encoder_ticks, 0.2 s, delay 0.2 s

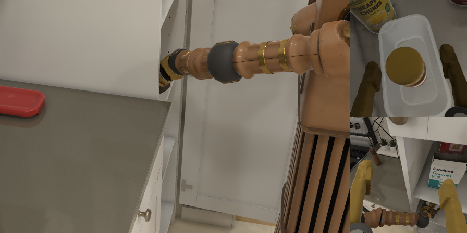R joints 161 45 65 142 68 54 113, 394 -86 1377, 86 36 -35, 25 -91 -32, 100. L joints 66 -16 65 43 27 44 90, 593 -139 849, 72 -18 -67, -24 -97 0, 89. Torso joints 505. Camera 255 1247 1768, 12 -81 -58, -98 -18 4
3875,2557,2790,3663,2820,2660,3331,100,2800,1864,2791,2541,2356,2549,3067,89,505

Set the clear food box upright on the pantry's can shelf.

3875,2557,2790,3663,2819,2660,3331,100,2798,1863,2790,2539,2352,2547,3070,100,505
